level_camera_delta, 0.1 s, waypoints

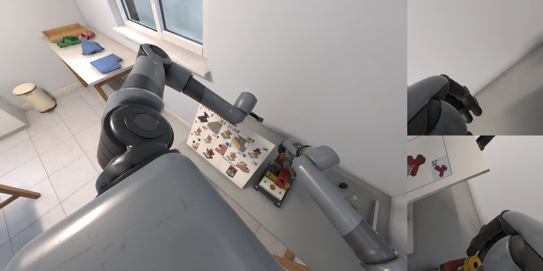R 385 590 299, 17 98 4, -6 -3 100, 20, tips 17 27 123, 25 63 125, 6 64 125, -14 43 56. L 199 559 510, -17 98 9, -50 -1 -86, 35, tips 16 -21 124, 26 -72 125, 6 -73 125, -13 -40 67. Base. Head 50 55. Camera 1534, 0 82 57, 100 0 0

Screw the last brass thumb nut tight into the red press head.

R499500501499500500485t500512497i500495499m500493497r500499501 L500499499500499501501t500500500i500500500m500500500r500500500 E497500
